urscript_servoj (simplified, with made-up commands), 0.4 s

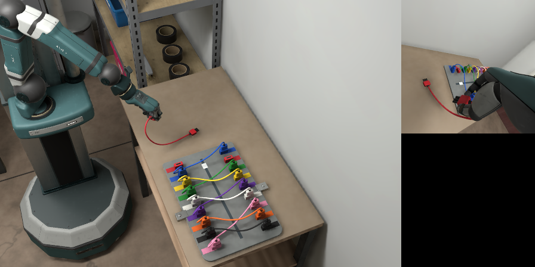R joints -52 1 127 12 14, 334 388 198, -7 14 -99, 75 66 4, 11, tips 16 29 124, 15 65 125, 7 45 62. Torso joints 563. Base. Camera 1446 121 1434, -60 25 -76, 38 92 0
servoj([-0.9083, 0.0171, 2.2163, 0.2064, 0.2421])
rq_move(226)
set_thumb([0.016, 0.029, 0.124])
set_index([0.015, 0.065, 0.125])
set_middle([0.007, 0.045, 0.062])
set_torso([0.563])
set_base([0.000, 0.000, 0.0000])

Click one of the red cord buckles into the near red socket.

servoj([-0.9343, 0.1251, 2.1974, 0.1409, -0.0415])
rq_move(255)
set_thumb([0.016, 0.043, 0.120])
set_index([0.017, 0.051, 0.121])
set_middle([0.007, 0.045, 0.063])
set_base([0.000, 0.000, 0.0004])
